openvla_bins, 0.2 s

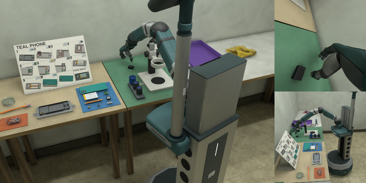R -69 -231 1947, 24 65 72, -76 -34 56, 58, tips 15 10 124, 21 83 125, 4 83 125. Base. Camera 947, -2 -83 -56

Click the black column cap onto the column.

127 136 134 128 128 128 128 128 130 128 128 126 128 128 126 128 128 128 128
